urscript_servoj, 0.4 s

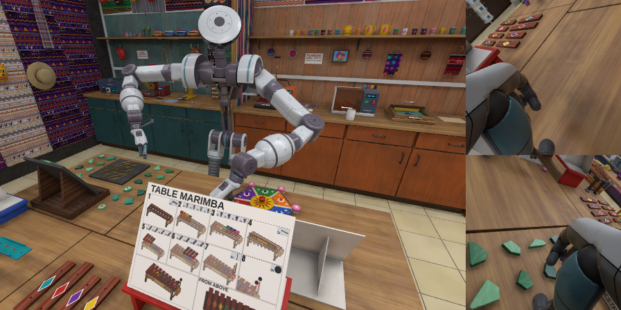R joints 16 89 -42 128 64 -27 3, 422 -350 916, 1 0 -100, 74 67 0, 31, tips 24 22 136, 24 94 137, 9 54 93. L joints 51 53 -58 95 62 -47 2, 686 269 863, -2 0 -100, -83 55 2, 32, tips 24 -22 136, 24 -94 138, 8 -54 92. Torso joints 560. Base. Camera 1439 609 1536, -85 -32 -43, -35 94 1
servoj([0.2853, 1.5463, -0.7281, 2.2271, 1.1129, -0.4781, 0.0538]) # right
rq_move(188) # right
set_thumb([0.024, 0.022, 0.136]) # right
set_index([0.024, 0.094, 0.137]) # right
set_middle([0.009, 0.054, 0.093]) # right
servoj([0.8853, 0.9332, -1.0169, 1.6605, 1.0807, -0.8246, 0.0409]) # left
rq_move(186) # left
set_thumb([0.024, -0.022, 0.136]) # left
set_index([0.024, -0.094, 0.138]) # left
set_middle([0.008, -0.054, 0.092]) # left
set_torso([0.560])
set_base([0.000, 0.000, 0.0000])

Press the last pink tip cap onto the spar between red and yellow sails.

servoj([0.2852, 1.5458, -0.7284, 2.2264, 1.1137, -0.4778, 0.0528]) # right
set_index([0.024, 0.093, 0.137]) # right
set_middle([0.009, 0.055, 0.093]) # right
servoj([0.8546, 0.7990, -0.9261, 1.6199, 0.5918, -1.0457, 0.7272]) # left
rq_move(187) # left
set_thumb([0.024, -0.021, 0.136]) # left
set_middle([0.009, -0.054, 0.093]) # left
set_base([0.000, 0.000, -0.0002])
